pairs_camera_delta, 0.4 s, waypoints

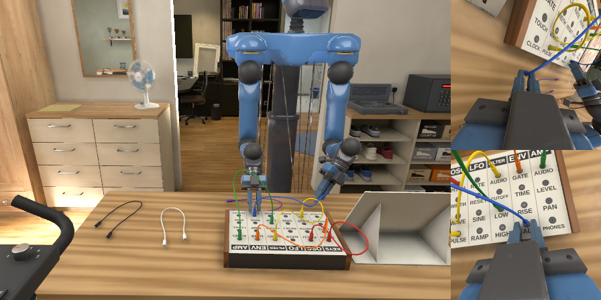R 109 217 1093, -1 94 -34, -100 -1 0, 21. L 371 177 1148, -53 85 3, -80 -49 -35, 10. Base. Camera 1469, 1 -94 -35

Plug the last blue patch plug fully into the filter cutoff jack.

R: position x=-4 y=-71 z=+16 rotation rx=+0.3 ry=-1.1 rz=+1.5 grip=+7 | L: position x=-54 y=-45 z=-10 rotation rx=-9.3 ry=+16.9 rz=-2.0 grip=-10 | base forward=+0 left=+0 turn_left=+0.0
